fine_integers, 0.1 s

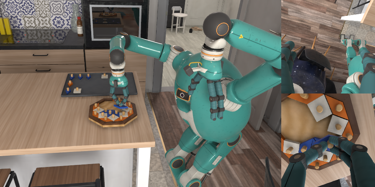R 474 -44 78, -3 4 -100, -81 58 5, 2, tips 0 -9 146, 12 9 147, -12 11 147. L 336 425 321, 0 0 -100, 0 -100 0, 126, tips 0 75 145, 12 -74 147, -12 -74 147. Base. Camera 752 968 702, -31 -82 -48, -94 34 3
47403,-4399,7765,14237,-27858,-831,241,0,-925,14644,1152,946,14718,-1152,1107,14737,33594,42503,32098,31407,-7,-6,12610,0,7514,14544,1151,-7405,14655,-1152,-7405,14655,0,0,0

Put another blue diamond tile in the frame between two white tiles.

47449,-4432,7166,13989,-27976,-739,58,0,-570,14546,1151,697,14628,-1152,694,14606,33587,42497,32111,31406,-8,-2,12610,0,7514,14544,1152,-7405,14655,-1151,-7405,14655,-9,-19,-1
